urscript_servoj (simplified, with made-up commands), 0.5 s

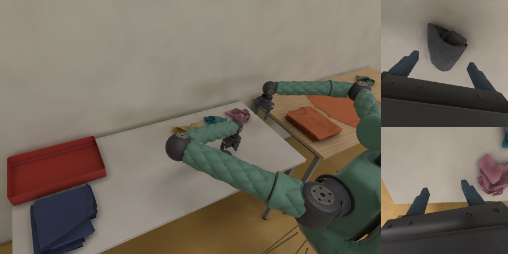R joints 97 44 -102 102 93 -81 -44, 794 -197 1012, 0 1 -100, 98 19 0, 69. L joints 92 38 -110 112 83 -72 78, 693 106 882, 0 0 -100, 7 -100 0, 106. Torso joints 706. Base. Camera -117 912 1990, 65 -41 -65, -47 -88 9
right: servoj([1.6870, 0.7701, -1.7768, 1.7781, 1.6237, -1.4208, -0.7677])
right: rq_move(94)
left: servoj([1.6016, 0.6713, -1.9209, 1.9511, 1.4550, -1.2509, 1.3646])
left: rq_move(10)
set_torso([0.706])
set_base([0.000, 0.000, 0.0000])

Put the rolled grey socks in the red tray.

right: servoj([1.6851, 0.7699, -1.7777, 1.7772, 1.6224, -1.4190, -0.7683])
left: servoj([1.5726, 0.6594, -1.9422, 1.9269, 1.4264, -1.2207, 1.3630])
left: rq_move(17)
set_torso([0.707])
set_base([0.000, 0.000, 0.0002])
